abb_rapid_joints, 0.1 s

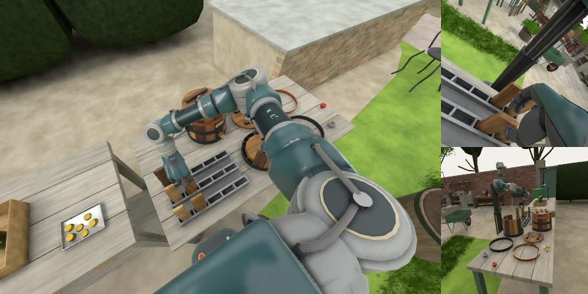R joints 78 25 -109 88 113 -82 -120, 395 -42 224, 0 0 -100, -100 4 0, 32, tips 15 23 124, 24 70 126, 6 70 125, -10 40 66, -22 39 59. Torso joints 898. Base. Head -31 58. Camera 114 -38 835, 45 -28 -85, -52 -85 0
MoveAbsJ [77.8,24.8,-109.1,88.2,113.3,-82.0,-120.0], vmax, fine, tool0;
g_MoveTo 31.5;
Set_thumb [15.3,23.4,124.3];
Set_index [23.5,69.8,125.7];
Set_middle [6.5,69.9,125.4];
Set_ring [-10.0,39.9,66.0];
Set_little [-21.6,38.8,59.2];
Set_torso [898.4];
Set_base [0.0,0.0,0.0];
Set_head [-31.4,57.8];

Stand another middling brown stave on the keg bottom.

MoveAbsJ [75.3,22.8,-110.3,84.6,111.5,-81.4,-123.5], vmax, fine, tool0;
g_MoveTo 31.3;
Set_thumb [15.4,23.4,124.3];
Set_middle [6.5,70.0,125.4];
Set_ring [-10.0,39.9,65.9];
Set_little [-21.4,38.9,59.3];
Set_base [0.0,-0.1,0.0];
